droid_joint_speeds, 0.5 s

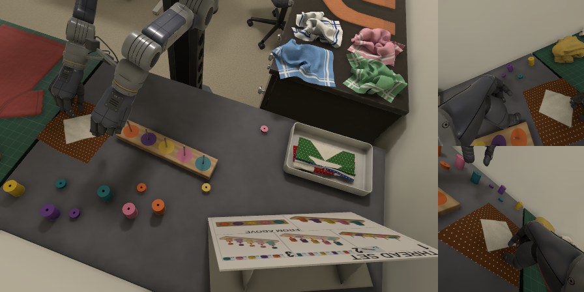R joints 13 8 -37 76 -24 -39 38, 536 -96 19, 21 0 -98, 98 -1 21, 7, tips 15 31 125, 15 63 125, 7 43 75, -10 41 65, -21 39 60. L joints -16 27 13 74 10 -62 7, 597 71 122, 0 -34 -94, -100 1 0, 28, tips 15 -17 125, 15 -77 126, 6 -43 74, -10 -40 66, -21 -39 60. Torso joints 717. Base. Camera 890 443 740, -49 -9 -87, -33 94 9

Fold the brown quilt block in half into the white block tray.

[-0.02, 0.07, 0.00, 0.04, 0.11, -0.16, -0.05, 0.56, 0.001, -0.051, -0.007, 0.000, 0.039, 0.000, 0.000, 0.000, 0.000, 0.000, 0.000, 0.000, 0.000, 0.000, 0.000, 0.00, 0.00, 0.00, 0.00, 0.00, 0.00, 0.00, 0.71, 0.000, 0.000, 0.000, 0.000, 0.000, 0.000, 0.000, 0.000, 0.000, 0.000, 0.000, 0.000, 0.000, 0.000, 0.000, 0.000, 0.000, 0.000, 0.000]
